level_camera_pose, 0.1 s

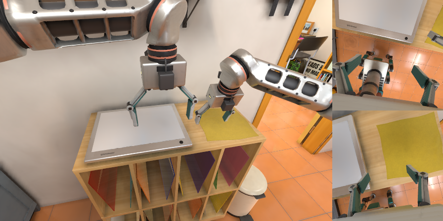R 189 398 497, -4 95 31, 99 0 15, 111. L -8 280 343, 0 100 0, 98 0 20, 144. Camera 1351, 0 58 82, 100 0 0
R547599374496595531599500515111 L498570336500600500598500520144

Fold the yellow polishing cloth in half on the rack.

R547607370497595531599499514071
